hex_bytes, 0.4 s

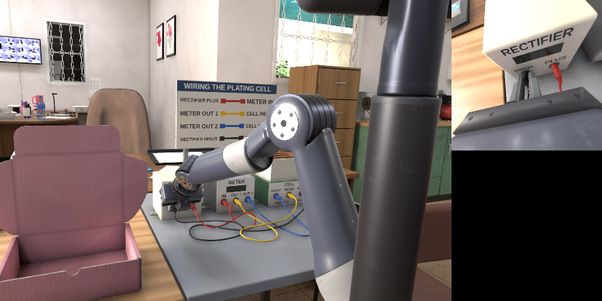R -143 347 945, -31 66 69, 91 1 41, 12. Base. Camera 396, 1 18 98, 100 -3 0

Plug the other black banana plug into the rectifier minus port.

7FD8008027F67F5802CDC7FC800802
